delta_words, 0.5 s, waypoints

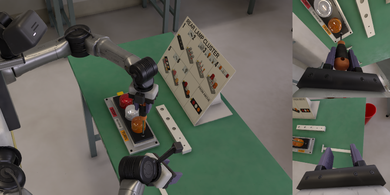R 83 918 615, 57 69 44, 61 0 -79, 48. L 1 949 917, 0 100 0, 94 0 -34, 31. Base. Camera 1979, 1 70 71, 100 -1 0

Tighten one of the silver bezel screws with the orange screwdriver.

R right 0 L left 1 down 2 cw 60 close 31 B500500500
